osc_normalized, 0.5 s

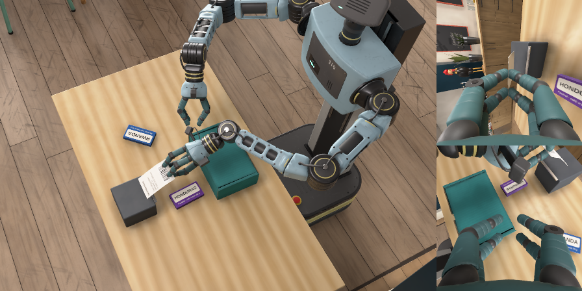R 567 -58 161, 27 55 -79, 89 -45 0, 21, tips 19 -17 131, 19 20 131, -19 20 131, -19 -20 131. L 713 76 161, 92 -1 -40, -40 -1 -92, 0, tips 18 4 131, 19 -8 131, -19 -8 131, -19 4 130. Base. Camera 947 764 1567, -25 -43 -87, -89 45 4

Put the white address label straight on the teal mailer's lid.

[0.000, 0.000, 0.000, 0.000, 0.000, 0.000, 0.92, 0.000, 0.035, 0.000, 0.000, -0.045, 0.000, 0.000, -0.045, 0.000, 0.000, 0.045, 0.000, -0.699, -0.015, 0.060, -0.010, 0.069, -0.007, 1.00, 0.000, 0.000, 0.000, 0.000, 0.000, 0.000, 0.000, 0.000, 0.000, 0.000, 0.000, 0.000, 0.000, 0.000, 0.000]
